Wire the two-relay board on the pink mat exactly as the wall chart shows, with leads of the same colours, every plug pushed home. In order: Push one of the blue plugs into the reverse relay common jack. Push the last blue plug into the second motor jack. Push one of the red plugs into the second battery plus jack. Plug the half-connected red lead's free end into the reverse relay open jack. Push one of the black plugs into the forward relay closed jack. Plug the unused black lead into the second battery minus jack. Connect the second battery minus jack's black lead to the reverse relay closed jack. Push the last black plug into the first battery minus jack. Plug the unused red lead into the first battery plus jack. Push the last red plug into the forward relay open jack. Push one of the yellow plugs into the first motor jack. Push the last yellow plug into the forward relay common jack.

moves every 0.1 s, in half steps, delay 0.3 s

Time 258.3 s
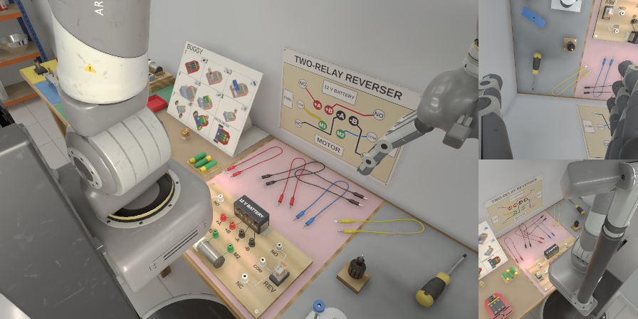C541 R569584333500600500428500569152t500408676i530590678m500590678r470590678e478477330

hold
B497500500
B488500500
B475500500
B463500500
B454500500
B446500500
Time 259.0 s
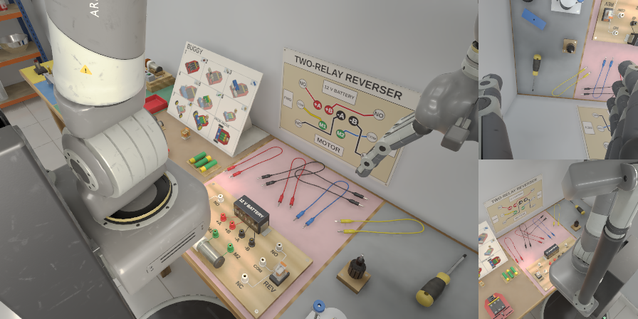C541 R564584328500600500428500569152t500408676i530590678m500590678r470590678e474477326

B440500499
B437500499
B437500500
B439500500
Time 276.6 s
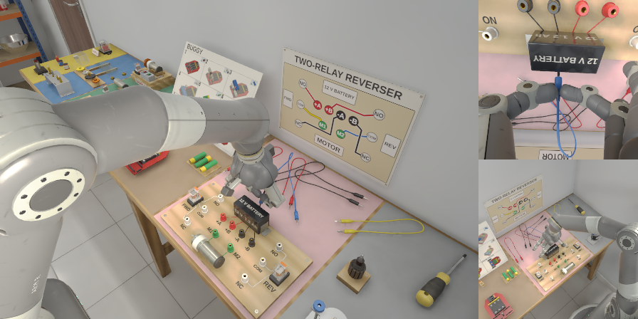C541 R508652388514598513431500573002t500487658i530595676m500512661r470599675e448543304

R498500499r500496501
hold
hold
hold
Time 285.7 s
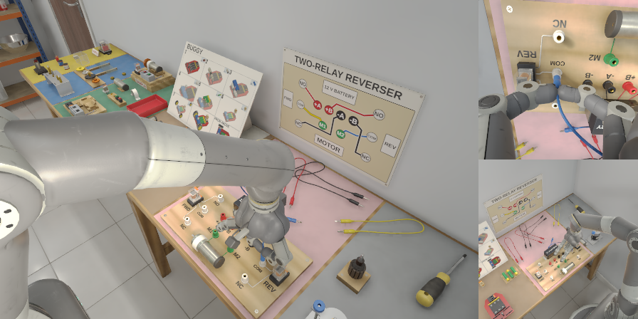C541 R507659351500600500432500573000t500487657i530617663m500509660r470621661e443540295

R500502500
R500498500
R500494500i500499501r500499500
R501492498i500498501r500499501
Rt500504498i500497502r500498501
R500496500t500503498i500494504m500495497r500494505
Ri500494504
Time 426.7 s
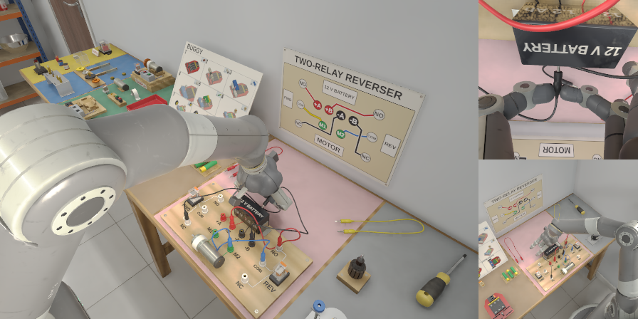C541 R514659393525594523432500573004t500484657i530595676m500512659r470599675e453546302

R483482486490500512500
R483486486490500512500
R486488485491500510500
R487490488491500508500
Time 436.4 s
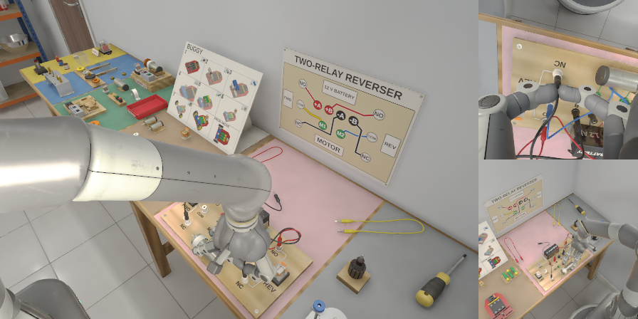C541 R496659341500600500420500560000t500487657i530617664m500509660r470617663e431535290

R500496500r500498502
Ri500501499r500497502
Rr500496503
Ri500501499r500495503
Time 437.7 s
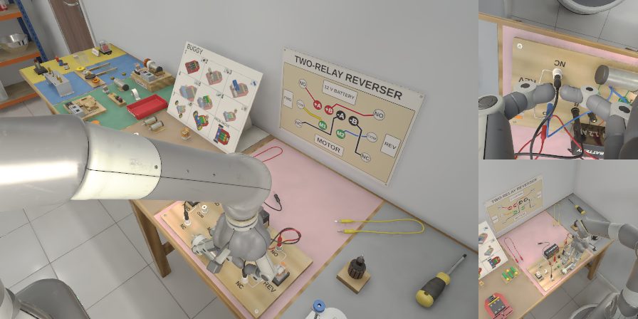C541 R496658341500600500420500560011t500481658i530619662m500516660r470621661e430535291

hold
hold
R500496500i500502498
R500490500
R500480500
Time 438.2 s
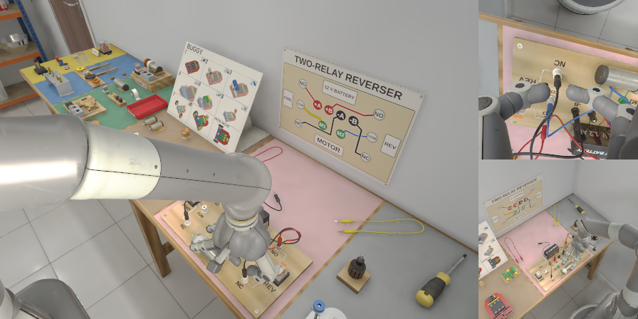C541 R496658341500600500420500560019t500478658i530623659m500520660r470625657e430535291

R500460500i500503497
R500440500
R498424499
R500418500500502500500
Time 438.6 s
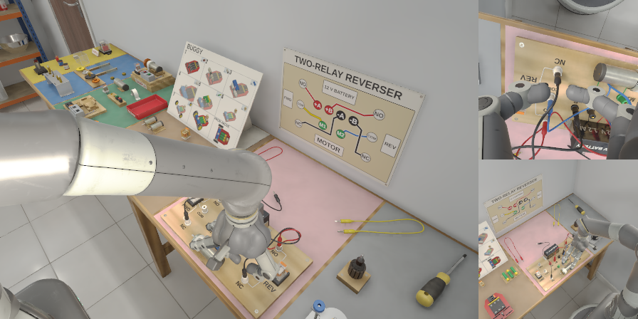C541 R496653341500600500420500560019t500478658i530623659m500520660r470625657e427534291

R503424505500508500500
R506438514499516502500
R516466535501538503500
R525490554501558503500
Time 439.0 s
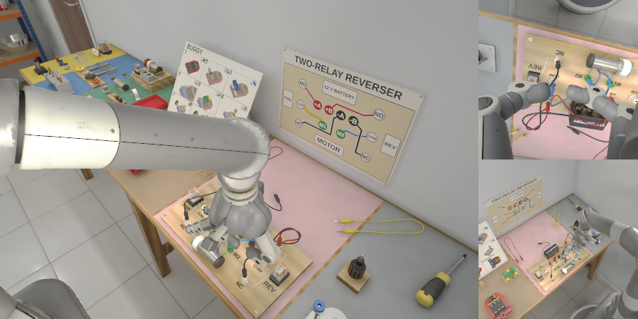C541 R496636341501600500421500562019t500478658i530622659m500520660r470625657e416532295

R527506561501568503500
R526512563502570501500
R528512565502572501500
R529514568503576499500
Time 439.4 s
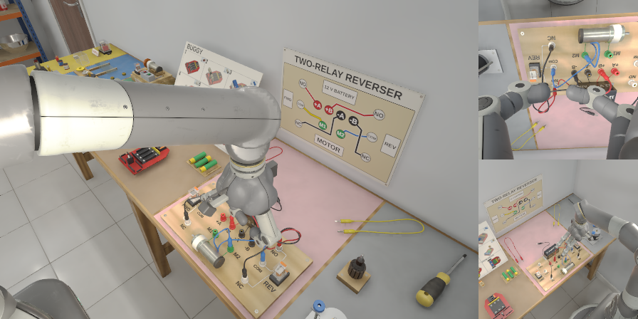C541 R501632351499600501451499587019t500478658i530622659m500520660r470625657e426534293

R530516570504578499500e559522520
R530514572504580499500e555524526
R532514573503580497500e547524536
R530514572503580497500
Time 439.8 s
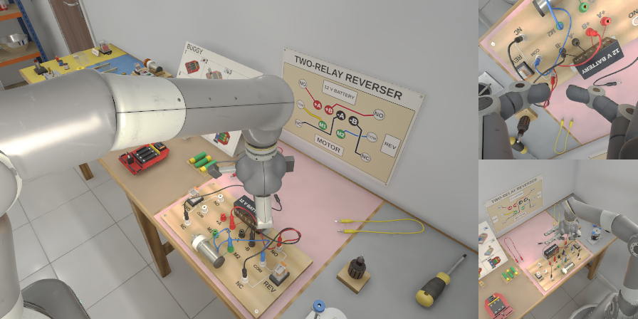C541 R507635366500600502507498600019t500478658i530622659m500520660r470625657e440539297

R530514572503580497500
R530520572503580497500
R528532570503572497500
R526548563503560497500
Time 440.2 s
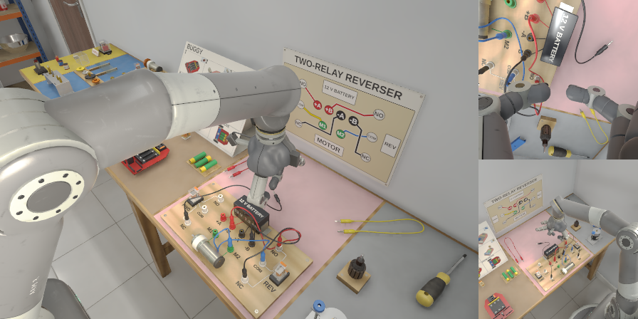C541 R515639384503600503569496572019t500478658i530622659m500520660r470625657e451545307

R523562553503546497500
R519570546501536496500
R517568539501530496500
R512552529503520497500
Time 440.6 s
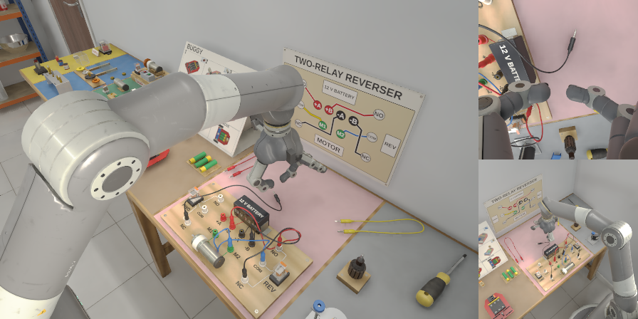C541 R520650397505600502593495536019t500478658i530622659m500520660r470625657e458553319

R508532515503512499500
R505512506
R501504503
R500500500501500498500
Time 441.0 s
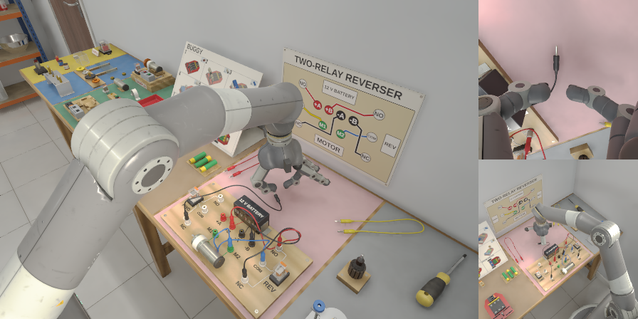C541 R522660402506600501597494523019t500478658i530622659m500520660r470625657e462560326

hold
hold
R500510500501498498500e506504494
R500524500501494498500
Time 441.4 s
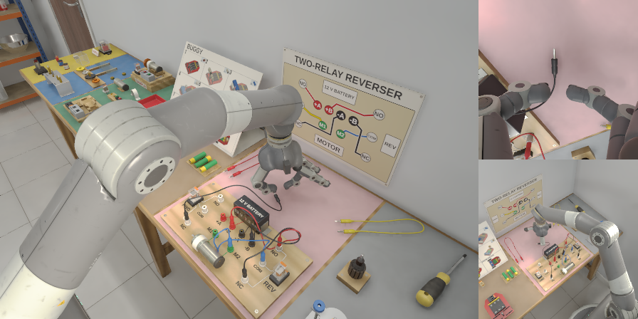C541 R522660403507600502597493522019t500478658i530622659m500520660r470625657e462560326

R499540502501492496500
R499550504501492496500
R497548501
R498538499501498498500
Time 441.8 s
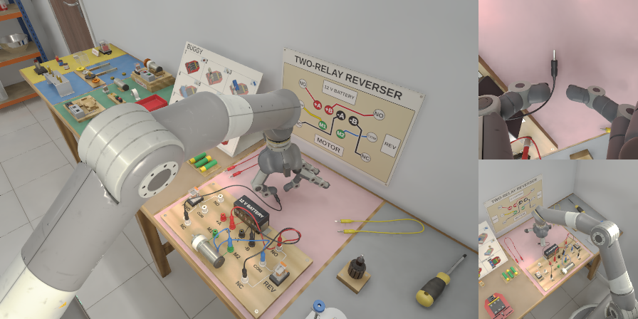C541 R523665403509600502596491526019t500478658i530622659m500520660r470625657e464561326

R500524500
R500514500
R500506500
hold
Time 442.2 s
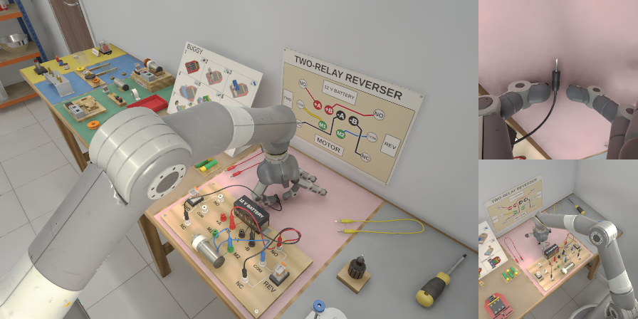C541 R522674403510599503595490528019t500478658i530622659m500520660r470625657e465563327

hold
Rt500504501i500502498m500495500
hold
Rm500495500
Rt500503501m500495500
Rt500503501m500495500
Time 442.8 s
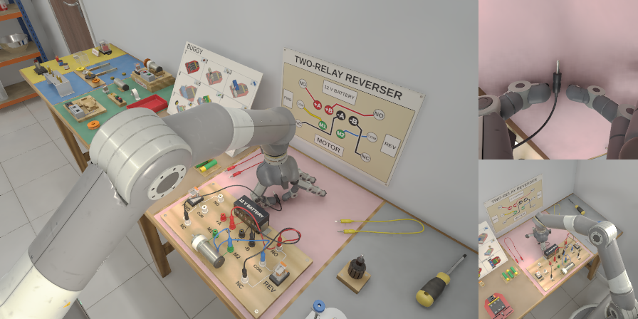C541 R522674403510599503595490528013t500480657i530622660m500517660r470625657e466563327

Rt500503501m500495500
Rt500504500m500495500
Rt500499500m500499500
Rt500501499i500502498m500497498r500499501
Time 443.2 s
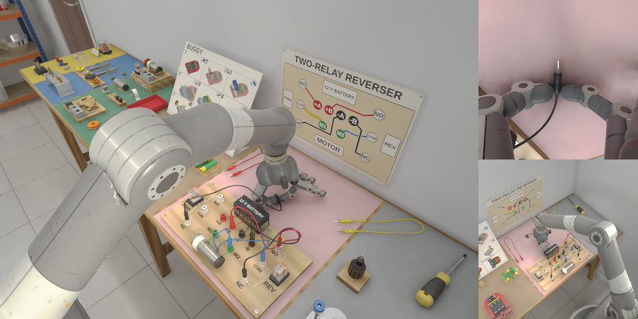C541 R522674403510599503595490528006t500482658i530621660m500512660r470625657e465563327

Rt500502499i500499501m500496497r500496503
R501502498i500497502r500494505
R501498498i500497502m500496498r500494505
R501486498t500503499i500497502r500492506
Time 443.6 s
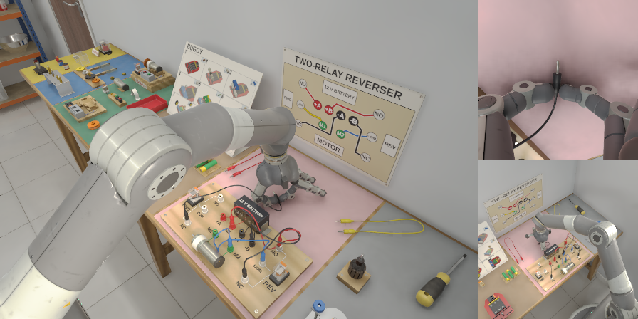C541 R522674403510599503595490528004t500483657i530621661m500511660r470624658e465563327

R500468500i500494505r500493505
R499450502t500503499i500493505m500496498r500494504
R497440503m500495498r500493504
R496436507t500504498m500494497r500492505
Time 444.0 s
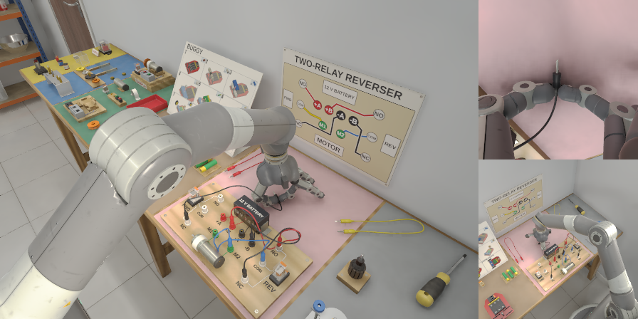C541 R522672403510599503595490528002t500484657i530617664m500509659r470615665e464562326

R494438511t500505498i500494503m500493497r500492505
R492442512i500492505r500492505
R492446512500498500500i500492505r500492504
R493456508498488499500i500492504r500494503
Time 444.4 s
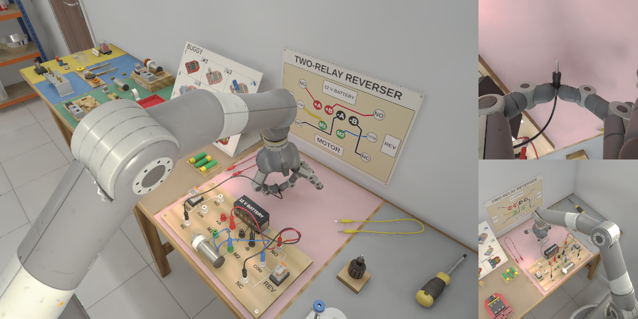C541 R522659404510599503595489528002t500484657i530610669m500509659r470607670e460558325

R492470504494470500500i500495502r500495502
R494486498490452499500i500496502r500496502e508502496
R498498493489434496500i500496501
R500506487487424496500m500492496
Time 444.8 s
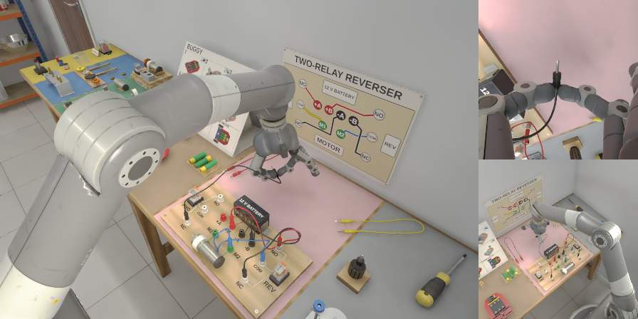C541 R520648406510599503593489535002t500484658i530599674m500509660r470598675e458556326

R497508489487420494500
R495506488488420490500
R496506486489420488500
R496506486492420487500
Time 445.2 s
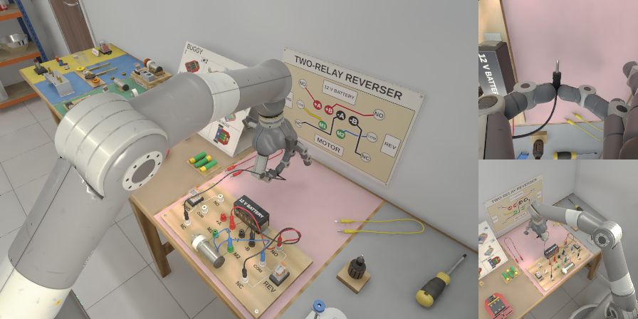C541 R519648404513599499557493582002t500484658i530594676m500509660r470595676e459556323

R498508487493420487500e496482459
R496510486496420486500e497484451
R497516482498420485500
R497524482502424488500
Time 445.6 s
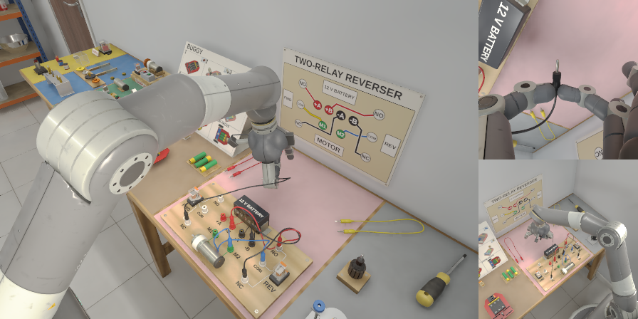C541 R519649402521598503506496600002t500484658i530594676m500509660r470595676e457552317

R498530480504430489500
R498534479502446492500
R496532480501468496500
R498528485500482500500
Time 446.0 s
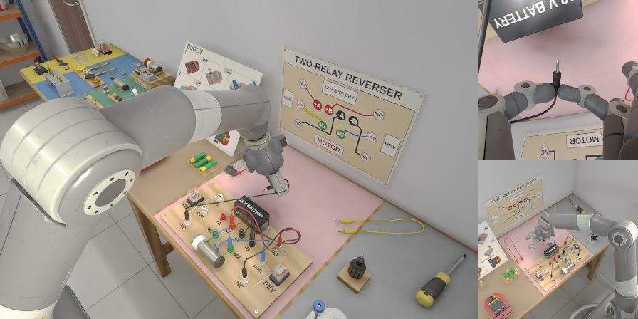C541 R517655398527595519444499583002t500484658i530594676m500509660r470595676e456549306

R500520487
R502512492
R506506495
hold
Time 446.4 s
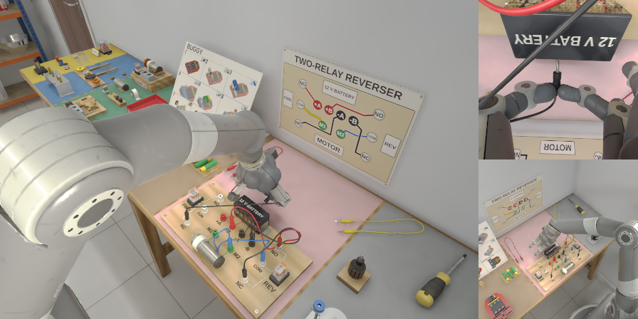C541 R515660395527594523433501574002t500484658i530594676m500509660r470595676e456548302

hold
hold
R505496497
R502492494
